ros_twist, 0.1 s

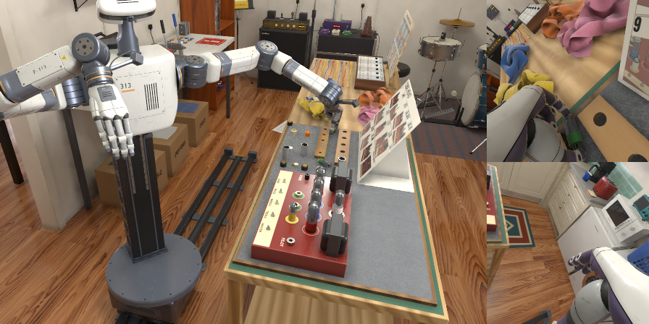R 524 -166 336, 0 0 -100, 100 0 0, 96, tips 15 -12 123, 21 106 124, 4 106 125, -13 107 122, -28 104 102. L 244 813 29, -2 2 -100, 55 -83 -2, 35, tips 15 -12 124, 15 -80 126, 6 -44 66, -9 -40 59, -21 -40 53. Base. Camera 1399 -341 788, -74 44 -51, 50 86 2

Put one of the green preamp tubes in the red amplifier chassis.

right_twist: {linear: {x: 0.000, y: 0.000, z: 0.000}, angular: {x: 0.00, y: 0.00, z: 0.00}}
right_gripper: {position: 0.096}
right_thumb: {thumb_x: 0.000, thumb_y: 0.000, thumb_z: 0.000}
right_index: {index_x: 0.000, index_y: 0.000, index_z: 0.000}
right_middle: {middle_x: 0.000, middle_y: 0.000, middle_z: 0.000}
right_ring: {ring_x: 0.000, ring_y: 0.000, ring_z: 0.000}
right_little: {little_x: 0.000, little_y: 0.000, little_z: 0.000}
left_twist: {linear: {x: 0.004, y: -0.006, z: 0.085}, angular: {x: 0.00, y: 0.00, z: -0.04}}
left_gripper: {position: 0.020}
left_thumb: {thumb_x: 0.000, thumb_y: 0.000, thumb_z: 0.000}
left_index: {index_x: 0.000, index_y: 0.000, index_z: 0.000}
left_middle: {middle_x: 0.000, middle_y: -0.005, middle_z: -0.010}
left_ring: {ring_x: 0.000, ring_y: 0.000, ring_z: 0.000}
left_little: {little_x: -0.002, little_y: -0.006, little_z: -0.010}
cmd_vel: {linear: {x: 0.000, y: 0.000}, angular: {z: 0.00}}
